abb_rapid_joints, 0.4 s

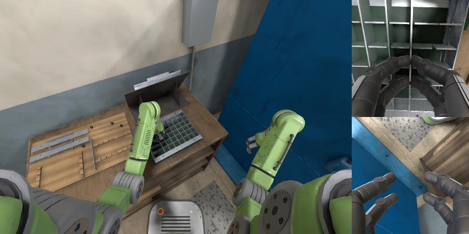R joints 35 -16 55 77 110 159 -2, 385 -410 107, 0 0 -100, 22 97 0, 40, tips 18 -28 146, 18 28 147, -18 28 147, -18 -28 147. L joints -12 1 28 84 122 146 72, 481 116 57, 1 -2 -100, -49 87 -3, 0, tips 19 5 145, 18 -6 145, -18 -6 146, -18 5 146. Torso joints 794. Base. Head 0 53. Camera 97 8 773, 60 0 -80, 0 -100 1
T_ROB_R: MoveAbsJ [35.1,-15.6,55.4,76.5,110.0,159.2,-2.1], vmax, fine, tool0;
T_ROB_R: g_MoveTo 40.0;
T_ROB_R: Set_thumb [18.4,-28.1,146.4];
T_ROB_R: Set_index [18.4,27.9,146.8];
T_ROB_R: Set_middle [-18.4,27.9,146.7];
T_ROB_R: Set_ring [-18.4,-27.9,146.8];
T_ROB_L: MoveAbsJ [-11.5,0.8,28.4,83.5,122.1,146.4,72.5], vmax, fine, tool0;
T_ROB_L: g_MoveTo 0.0;
T_ROB_L: Set_thumb [18.7,5.3,145.3];
T_ROB_L: Set_index [18.4,-5.7,145.1];
T_ROB_L: Set_middle [-18.4,-5.7,145.8];
T_ROB_L: Set_ring [-18.4,5.4,145.9];
Set_torso [793.6];
Set_base [0.0,0.0,0.0];
Set_head [0.0,53.5];

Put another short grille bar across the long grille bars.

T_ROB_R: g_MoveTo 40.1;
T_ROB_R: Set_thumb [18.4,-28.3,146.4];
T_ROB_R: Set_index [18.4,28.2,146.8];
T_ROB_R: Set_middle [-18.4,28.2,146.8];
T_ROB_R: Set_ring [-18.4,-28.3,146.8];
T_ROB_L: MoveAbsJ [-11.5,1.3,26.1,83.9,124.4,143.6,74.6], vmax, fine, tool0;
T_ROB_L: g_MoveTo 0.3;
T_ROB_L: Set_thumb [18.7,-23.2,125.5];
T_ROB_L: Set_index [18.4,32.0,116.1];
T_ROB_L: Set_middle [-18.4,34.5,114.7];
T_ROB_L: Set_ring [-18.4,-34.7,114.9];
Set_base [0.1,0.0,0.0];
